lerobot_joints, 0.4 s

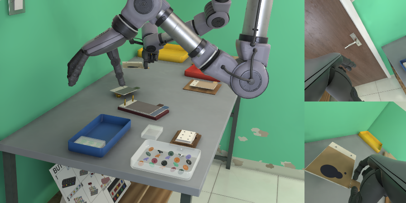R joints -8 34 69 -3 -65 100, 301 -649 87, 0 0 -100, -8 -100 0, 8, tips 15 30 109, 22 59 110, 5 45 63, -12 43 56, -28 40 51. L joints -4 7 133 5 -91 5, 415 289 318, 0 0 -100, -100 0 0, 96, tips 15 12 123, 26 -105 124, 5 -106 125, -16 -106 122, -40 -102 103. Torso joints 742. Base. Camera 297 1235 626, -2 -94 -35, -100 -1 6
{"right_j1.pos": -8.1, "right_j2.pos": 34.2, "right_j3.pos": 68.9, "right_j4.pos": -3.0, "right_j5.pos": -65.1, "right_j6.pos": 99.8, "right_grip.pos": 8, "right_thumb_x.pos": 15.1, "right_thumb_y.pos": 29.9, "right_thumb_z.pos": 108.8, "right_index_x.pos": 22.0, "right_index_y.pos": 59.5, "right_index_z.pos": 110.2, "right_middle_x.pos": 5.0, "right_middle_y.pos": 45.4, "right_middle_z.pos": 63.3, "right_ring_x.pos": -11.8, "right_ring_y.pos": 42.7, "right_ring_z.pos": 55.9, "right_little_x.pos": -27.7, "right_little_y.pos": 40.1, "right_little_z.pos": 50.9, "left_j1.pos": -4.0, "left_j2.pos": 6.9, "left_j3.pos": 132.7, "left_j4.pos": 5.2, "left_j5.pos": -91.4, "left_j6.pos": 4.7, "left_grip.pos": 100, "left_thumb_x.pos": 15.0, "left_thumb_y.pos": 12.0, "left_thumb_z.pos": 123.1, "left_index_x.pos": 25.9, "left_index_y.pos": -105.4, "left_index_z.pos": 124.4, "left_middle_x.pos": 5.0, "left_middle_y.pos": -106.2, "left_middle_z.pos": 125.3, "left_ring_x.pos": -16.1, "left_ring_y.pos": -106.3, "left_ring_z.pos": 121.7, "left_little_x.pos": -39.7, "left_little_y.pos": -102.0, "left_little_z.pos": 103.2, "t1.pos": 742.2, "forward.pos": 0.0, "left.pos": 0.0, "turn_left.pos": 0.0}

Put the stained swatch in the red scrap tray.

{"right_j1.pos": -8.3, "right_j2.pos": 34.2, "right_j3.pos": 69.0, "right_j4.pos": -3.0, "right_j5.pos": -65.0, "right_j6.pos": 99.9, "right_grip.pos": 0, "right_thumb_x.pos": 18.1, "right_thumb_y.pos": 47.9, "right_thumb_z.pos": 99.8, "right_index_x.pos": 21.0, "right_index_y.pos": 42.5, "right_index_z.pos": 99.2, "right_middle_x.pos": 5.0, "right_middle_y.pos": 45.4, "right_middle_z.pos": 63.2, "right_ring_x.pos": -11.7, "right_ring_y.pos": 42.7, "right_ring_z.pos": 55.8, "right_little_x.pos": -27.7, "right_little_y.pos": 40.1, "right_little_z.pos": 50.8, "left_j1.pos": -4.1, "left_j2.pos": 6.8, "left_j3.pos": 132.7, "left_j4.pos": 5.1, "left_j5.pos": -91.4, "left_j6.pos": 4.7, "left_grip.pos": 100, "left_thumb_x.pos": 15.0, "left_thumb_y.pos": 12.0, "left_thumb_z.pos": 123.1, "left_index_x.pos": 25.9, "left_index_y.pos": -105.4, "left_index_z.pos": 124.4, "left_middle_x.pos": 5.0, "left_middle_y.pos": -106.2, "left_middle_z.pos": 125.3, "left_ring_x.pos": -16.1, "left_ring_y.pos": -106.3, "left_ring_z.pos": 121.7, "left_little_x.pos": -39.7, "left_little_y.pos": -102.0, "left_little_z.pos": 103.2, "t1.pos": 742.2, "forward.pos": -6.5, "left.pos": -12.7, "turn_left.pos": -3.4}
